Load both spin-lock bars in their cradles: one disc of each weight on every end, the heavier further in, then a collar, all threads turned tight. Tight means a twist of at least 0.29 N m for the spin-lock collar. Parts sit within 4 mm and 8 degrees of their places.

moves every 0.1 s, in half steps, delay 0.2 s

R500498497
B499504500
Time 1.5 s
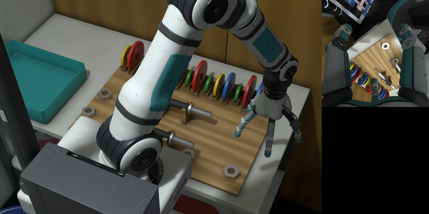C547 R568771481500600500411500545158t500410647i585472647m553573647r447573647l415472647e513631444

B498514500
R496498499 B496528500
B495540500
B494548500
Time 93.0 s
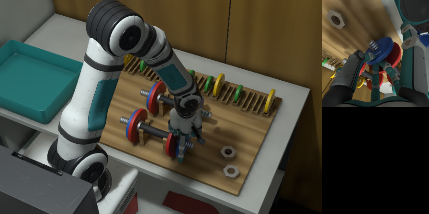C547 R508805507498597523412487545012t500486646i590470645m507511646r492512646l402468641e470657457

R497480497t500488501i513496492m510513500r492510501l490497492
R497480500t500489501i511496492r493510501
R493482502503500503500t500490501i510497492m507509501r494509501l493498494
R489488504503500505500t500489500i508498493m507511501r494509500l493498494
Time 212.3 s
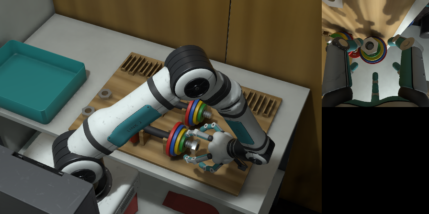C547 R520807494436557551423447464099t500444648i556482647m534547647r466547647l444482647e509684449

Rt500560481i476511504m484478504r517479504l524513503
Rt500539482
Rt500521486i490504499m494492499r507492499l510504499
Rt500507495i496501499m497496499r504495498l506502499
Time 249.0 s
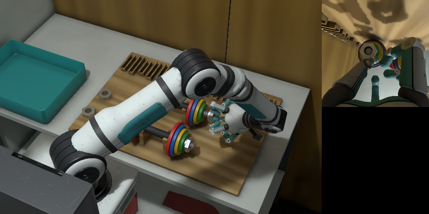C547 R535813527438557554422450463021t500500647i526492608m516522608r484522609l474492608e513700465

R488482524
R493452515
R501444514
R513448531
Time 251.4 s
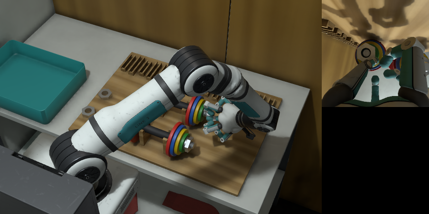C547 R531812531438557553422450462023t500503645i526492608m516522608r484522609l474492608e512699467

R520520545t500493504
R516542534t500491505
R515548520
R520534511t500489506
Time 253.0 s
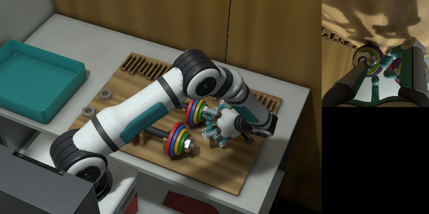C547 R530818530437557553422450462021t500501646i526492608m516522608r484522609l474492608e513703468

R519470546
R522496552t500496502
R520522545t500494504
R515544533t500492505
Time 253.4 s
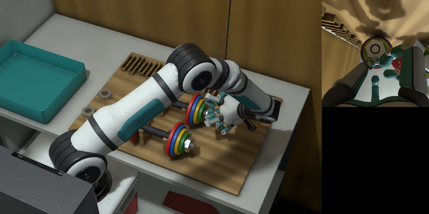C547 R533810537437557553422450462024t500506643i526492608m516522608r484522609l474492608e511699469

R515546520
R520534511t500487507
R520494501t500493503
R514456483t500500499
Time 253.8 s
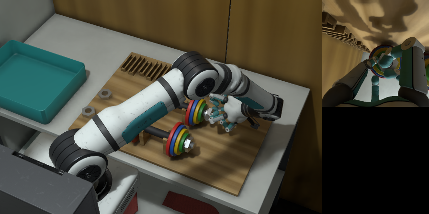C547 R537817545437557553422449462021t500500647i526492608m516522608r484522609l474492608e513709474

R501444464t500504498
R487452453
R473472447
R464492443
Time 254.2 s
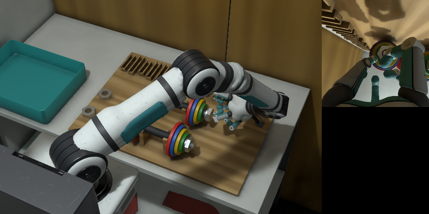C547 R540810541438557553422450463022t500498647i526492608m516522608r484522609l474492608e513706471

R467502455
R477500481
R487500500
hold
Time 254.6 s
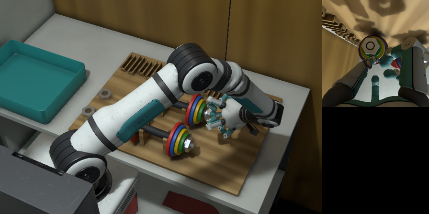C547 R533807530438557554422450463021t500500647i526492608m516522608r484522609l474492608e511696466

hold
hold
R491540485
R485576477500498500500
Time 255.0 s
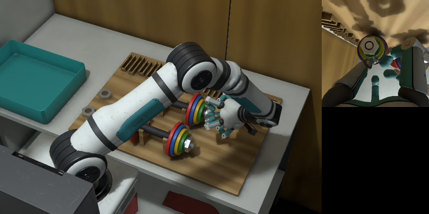C547 R532808530438557553422450462021t500500647i526492608m516522608r484522609l474492608e510696466

R485556496
R490510522
R493472525
R499452520
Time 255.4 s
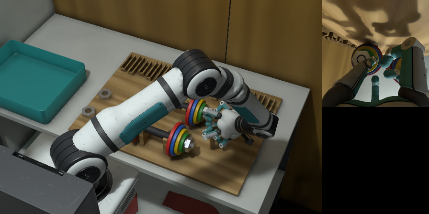C547 R530818528437557553423449462021t500500647i526492608m516522608r484522609l474492608e513702467

R510450532
R516468544
R519490549t500495503
R521512548t500493504
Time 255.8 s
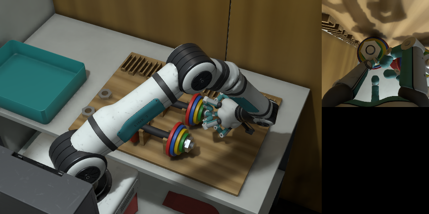C547 R531810535437557552422450462023t500504645i526492608m516522608r484522609l474492608e511699469

R518534535
R512546520t500492504
R516534513t500493504
R519508508
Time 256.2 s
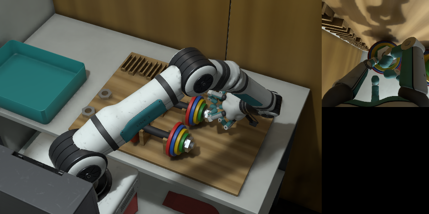C547 R535814544437557552423450462021t500501646i526492608m516522608r484522609l474492608e512706473

R512462482t500501500
R498432449t500504498
R477452424
R462502417t500502498
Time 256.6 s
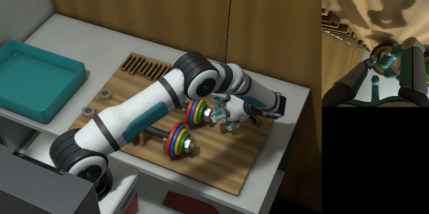C547 R538814544437557552423449462023t500496649i526492608m516522608r484522609l474492608e513709473

R460554442
R467582473
R477554507
R485504524
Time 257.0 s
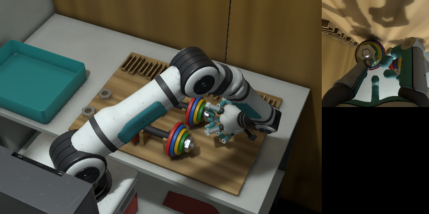C547 R532813529437557553422450462020t500500646i526492608m516522608r484522609l474492608e512700467

R490464518
R495448509
R507442526t500500501
R514458543
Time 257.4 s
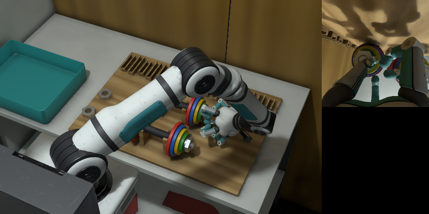C547 R529816531437557552423450462022t500503645i526492608m516522608r484522609l474492608e512702469

R521484550t500496503
R521506550t500496502
R520532539
R515548525
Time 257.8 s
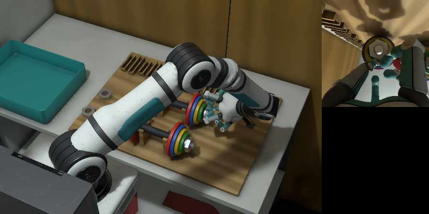C547 R532810540437557552423450462025t500507643i526492608m516522608r484522609l474492608e510700471

R517540514t500491505
R521512506t500491505
R514462480t500496502
R498430449t500501499
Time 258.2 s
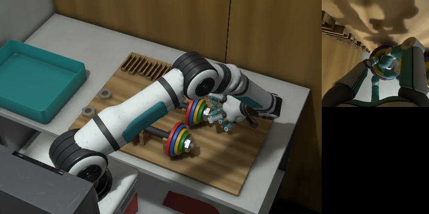C547 R536817546437557552423449462021t500501646i526492608m516522608r484522609l474492608e513710475

R475452426t500503498
R460502419
R460554442t500501500
R469582472t500501500
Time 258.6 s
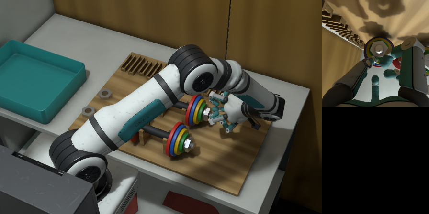C547 R534809534437557553422450462021t500499647i526492608m516522608r484522609l474492608e511700469

R478556505
R485506524
R488472518
R492460504
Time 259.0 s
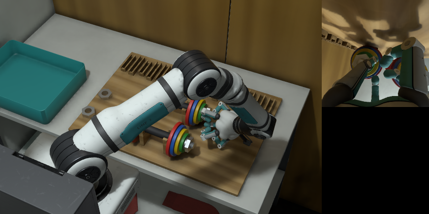C547 R529821530437557553423450462021t500500647i526492608m516522608r484522609l474492608e513704468

R501452511
R506458521t500497501
R510468529t500496502
R513478534t500495503
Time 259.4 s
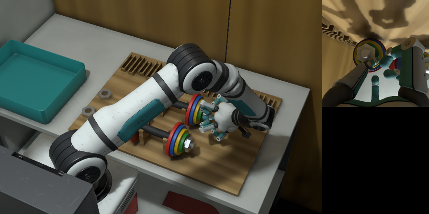C547 R528813533437557553422450462023t500503645i526492608m516522608r484522609l474492608e511699469

R517490537t500494503
R518504538t500493504
R516520534t500492504
R513530526t500491505
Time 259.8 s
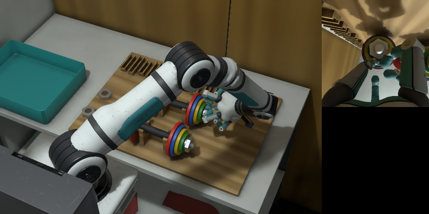C547 R531809540437557552423450462023t500504644i526492608m516522608r484522609l474492608e510699471

R508540512
R506542502t500493503
R512530504t500498501
R521508509t500503498
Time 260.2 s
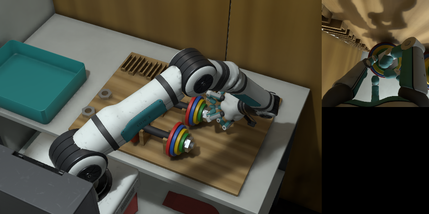C547 R534816545437557552423449461023t500496649i526492608m516522608r484522609l474492608e512707474

R520472498t500505498
R511442480
R495436462
R479452450
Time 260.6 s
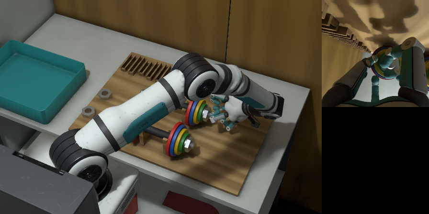C547 R538815545437557553423450462022t500498647i526492608m516522608r484522609l474492608e513711474

R467476442
R461496443
R469502465
R482500490
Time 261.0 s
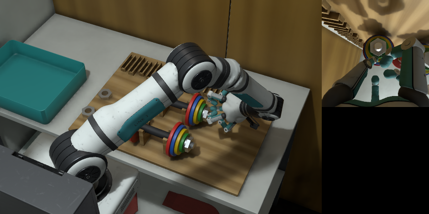C547 R533807534437557553422450462021t500499647i526492608m516522608r484522609l474492608e510698469

hold
hold
hold
R504496508503496500500
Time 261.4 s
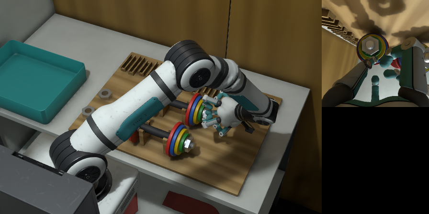C547 R530807532437557553422450462021t500499647i526492608m516522608r484522609l474492608e509695467

R509494523507494495500
R517498542510488490500
R521502553513482487500
R515510548513484487500
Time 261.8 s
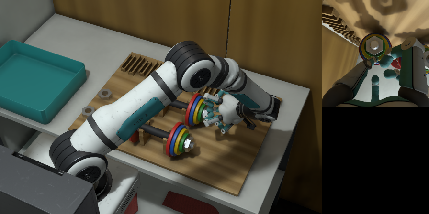C547 R532807536437557552423453458021t500499647i526492608m516522608r484522609l474492608e510696468

R508518532510488490500
R500518510507494495500
R495514496
R492512491
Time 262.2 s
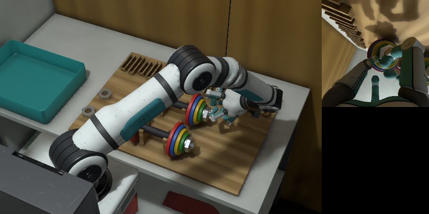C547 R535810545435558549425463445021t500499647i526492608m516522608r484522609l474492608e511704474

R492512491
R493512489
R490516487
R490518487t500501499
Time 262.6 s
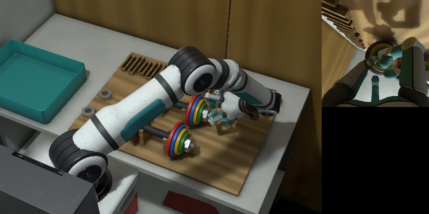C547 R534812544436558550425464445021t500499647i526492608m516522608r484522609l474492608e511705474

R489518486t500502499
R489518486
R489520486t500503498
hold
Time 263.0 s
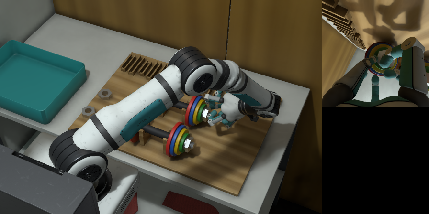C547 R534813543436557552424465445022t500498648i526492608m516522608r484522609l474492608e511705474

Rt500504498
hold
Rt500504498
R489516486
R490512490
R495506493t500504498
R501500498
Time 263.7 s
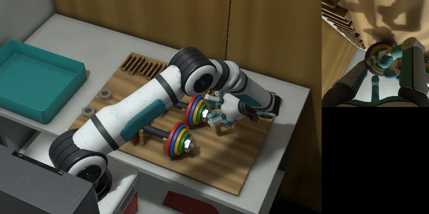C547 R534813543436557552424465445021t500499647i526492608m516522608r484522609l474492608e512706473

R509494502t500504497
R523488503
R533484504500498500500
R524484502505494497500t500498502
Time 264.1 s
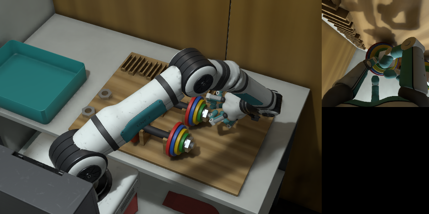C547 R535813544436558550425463445022t500503645i526492608m516522608r484522609l474492608e512707474

R511484499510492490500t500497502
R505480497514488489500
R505478494517486488500
R505480494514486489500
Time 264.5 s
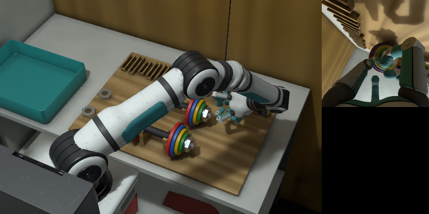C547 R540809544436558550426470440021t500501646i526492608m516522608r484522609l474492608e513708473

R504484495512490492500
R501490498507494495500
hold
R498498499
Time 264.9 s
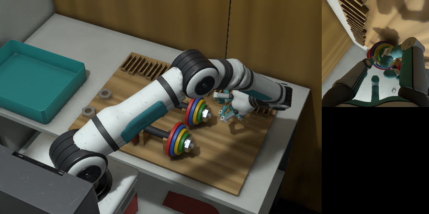C547 R541806543435558550430481431021t500500646i526492608m516522608r484522609l474492608e513706472

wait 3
Rt500495503i501499504m500501504r500501504l499500504
R498498499501500498500t500473509i509497521m505508521r495508521l491497521
Rt500441509i532490537m519527537r481527536l468490537
Rt500430501i547485533m529540533r471540532l453485533
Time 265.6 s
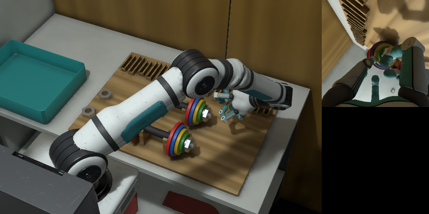C547 R542806543435558550430482431021t500499647i526492609m516522609r484522609l474492609e513706472

Rt500444493i549484515m530541515r470541515l451484515
Rt500466491i530490502m519526502r481526502
Rt500483494i514495498m509512498r491512498
Rr497504499
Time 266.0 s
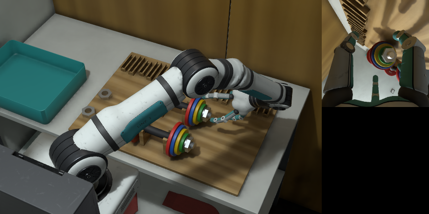C547 R542806543436558550430482431145t500421651i577475648m547566648r453566648l422475648e512706472

hold
R498490499t500508499i496501500m498497500r502497500l503501500
R498476499500502497500t500512499i493502500m496494500r505493500l507502500
R494456498498504493500t500511499i491503500m495492500r506491500l509503500
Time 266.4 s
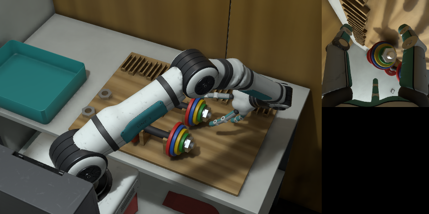C547 R542806543436558550430482431158t500410647i585472646m552572647r448573646l415473647e512706472

R488434498496508492500t500508500i490503500m494492500r506491500l510503500
R486434501498504490500t500506500i490503500m494492500r506492500l510503500
R486452501499496489500t500505500i490504500m494492500r506492500l510503500
R482470503500480482500t500505500i490504500m494491500r506491500l510503500
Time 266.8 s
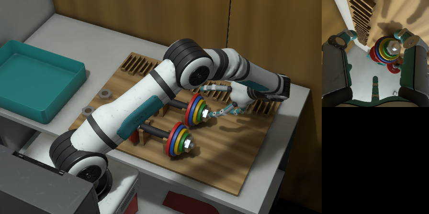C547 R541795543441562552427485434137t500425647i573476647m545562647r455562647l427476647e509696470

R475476505501460473500t500505500i489504500m494491500r506491500l510503500
R464482507501446467500t500506500i496501500m494492500r503496500l509503500
R454490509500438462500t500507500i496501500m497497500r503496500l504501500
R448494510502434463500t500508500i496501500m498497500r503497500l504501500
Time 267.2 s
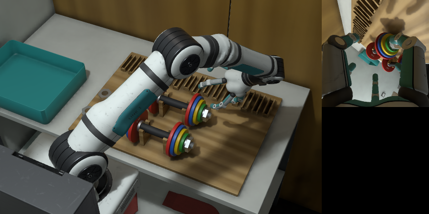C547 R536789544442571540440496420115t500431647i560481647m538552647r462551647l439480647e503688471

R446496510502432466500t500500501i493502500m496495500r504494500l506502500
R448496510500430469500t500510500i478507497m487481497r513482497l521507497
R448496510500430472500t500499500i499500500m500499500r500499500l500500499
R450498508500430472500t500502499i505498500m504505500r497505500l494498500
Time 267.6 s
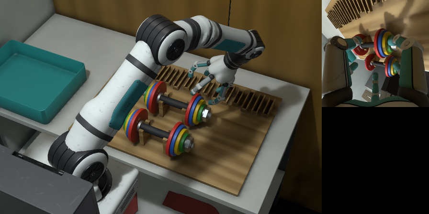C547 R527789546449584516480507402105t500438647i556482647m535548647r465548647l444482647e493683477

R450496508500430474500
R448496507496428479500r497504500
R450498508495428481500
R450498508495428481500
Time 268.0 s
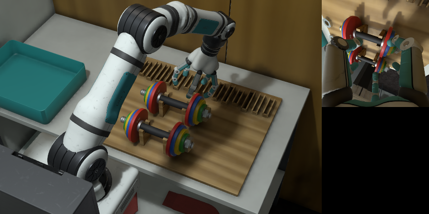C547 R515789547468594490541505409101t500441646i555482646m534547647r466547646l445482646e482679483

R451498506494426482500
R449498505491426482500
R451498506490428484500
R452498505487428487500
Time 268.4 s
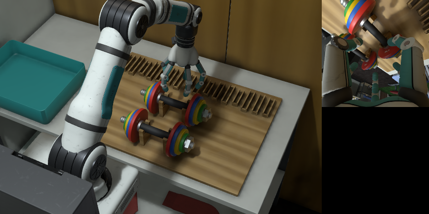C547 R505789549492596474583492445102t500441646i555482646m535548646r465547646l444482646e471675487

R453500503487426487500
R452500505486426489500
R451498504483428489500
R453498503480430489500
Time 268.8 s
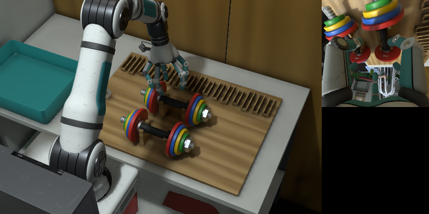C547 R495789551519593469598480499102t500441646i555482646m535548646r465548646l444482646e460673490

R455500502479430488500
R455500502479428488500
R453498503478428490500
R453498503476430488500
